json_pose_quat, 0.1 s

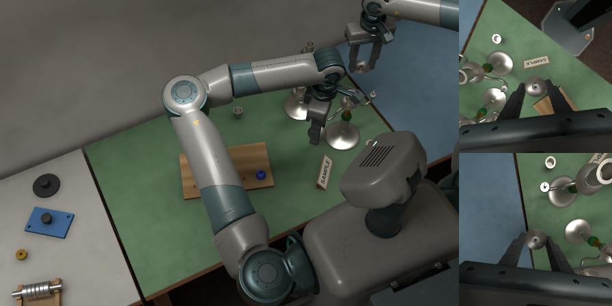R 628 -335 155, 1 0 -100, 22 98 0, 51. L 448 -90 183, -1 1 -100, -72 69 1, 51. Base. Camera -279 407 1388, 53 -17 -83, -38 -92 -5
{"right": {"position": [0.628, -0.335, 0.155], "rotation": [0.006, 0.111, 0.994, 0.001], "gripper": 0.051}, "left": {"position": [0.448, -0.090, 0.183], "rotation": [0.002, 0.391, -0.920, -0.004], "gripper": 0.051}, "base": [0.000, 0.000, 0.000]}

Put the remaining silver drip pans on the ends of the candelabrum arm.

{"right": {"position": [0.569, -0.320, 0.189], "rotation": [0.001, 0.093, 0.996, 0.002], "gripper": 0.041}, "left": {"position": [0.478, -0.137, 0.212], "rotation": [0.000, 0.482, -0.876, 0.001], "gripper": 0.041}}
